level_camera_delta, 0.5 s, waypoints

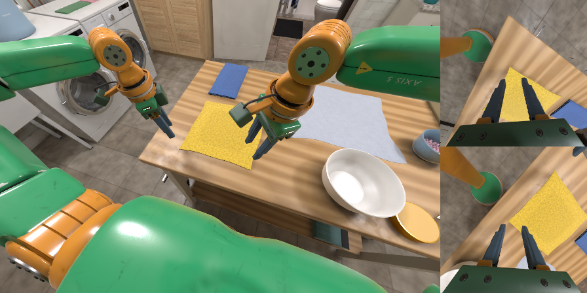R 82 315 191, -13 99 6, -33 -10 94, 35. L -152 354 281, 13 99 6, -33 -1 94, 35. Camera 464, 0 85 52, 100 0 0

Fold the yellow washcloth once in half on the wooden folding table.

R507588516500571511500 L529550499510572492500
